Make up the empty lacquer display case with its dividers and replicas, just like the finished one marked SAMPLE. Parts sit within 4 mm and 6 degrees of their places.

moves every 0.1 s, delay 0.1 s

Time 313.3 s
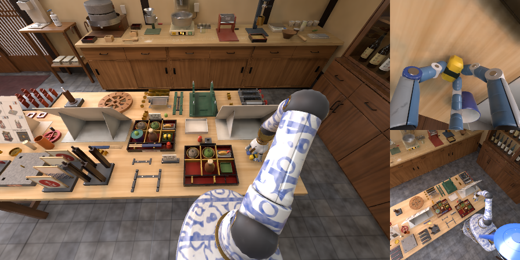C551 R586697365500600500489500599024t500476647i514512644m487512644e570565322

R496453498500501500500i499488497m503483495
R480453492500502500500
R462461485499503500500i501488498
R448476480499503500500
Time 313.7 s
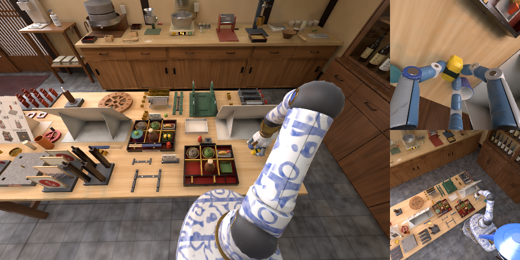C551 R579678363501600501491499600024t500475647i514511643m486511644e560551312

R442490478500503501500
R442501478499504501500
R444509479499504501500t500520491i502488497m502484495
R454521483499503501500
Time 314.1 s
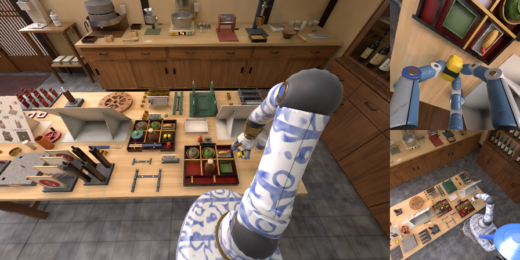C551 R555675353501600500497500600024t500475647i514511644m487511644e547544308

R466530487
R482529493500501500500
R494522497
R499511499500500501500
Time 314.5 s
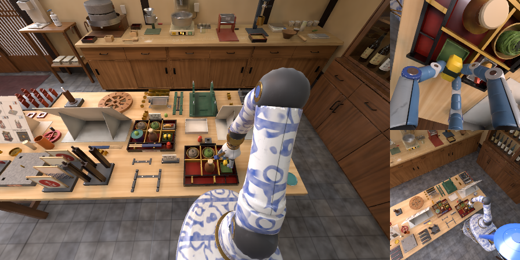C551 R543687348501600500500500600024t500474647i514510643m487511644e542550316

R500503500
hold
hold
hold
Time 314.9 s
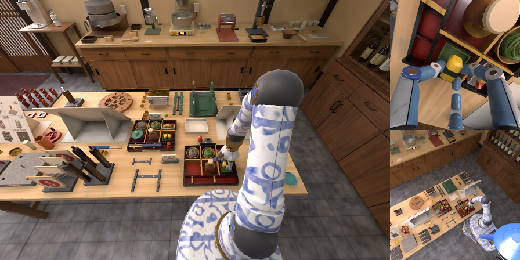C551 R542689348500600500499500600024t500474647i514510643m487511644e543550317

R502503501498501500500
R503506501496502499500t500521491i502489499
R503511502496501499500
R501515501
